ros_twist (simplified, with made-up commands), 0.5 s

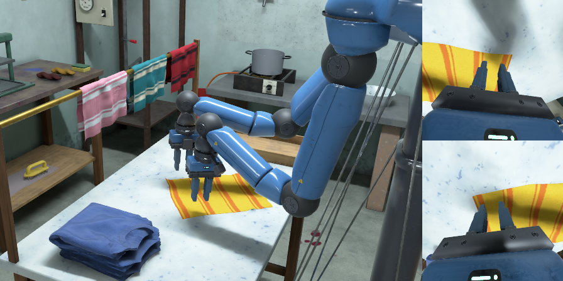R 583 -39 61, 4 4 -100, -78 -63 -5, 28. L 449 120 63, 7 3 -100, 77 63 7, 26. Base. Camera -15 1239 759, 33 -86 -39, -92 -38 5

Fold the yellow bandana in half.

right_twist: {linear: {x: 0.057, y: 0.045, z: -0.049}, angular: {x: -0.07, y: 0.08, z: 0.02}}
right_gripper: {position: 0.028}
left_twist: {linear: {x: 0.058, y: 0.047, z: -0.049}, angular: {x: -0.06, y: 0.14, z: 0.01}}
left_gripper: {position: 0.026}
cmd_vel: {linear: {x: 0.000, y: 0.000}, angular: {z: 0.000}}
